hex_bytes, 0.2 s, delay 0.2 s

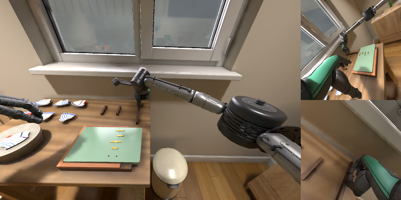R -52 354 480, -3 100 -1, 1 1 100, 0, tips 17 37 106, 19 54 108, 7 44 64, -9 41 58, -22 41 52. L -336 220 173, 21 97 15, -77 26 -59, 93, tips 15 8 124, 21 -101 126, 4 -101 126, -13 -102 122, -28 -102 104. Base. Camera 386, 2 56 83, 100 -3 0

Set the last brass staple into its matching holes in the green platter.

8605DF7C27FD90D817FFF8078117FC8008008008008008007F480B7F780080080080080080080080080007E800800800800800800800800800800800800800800800800800800
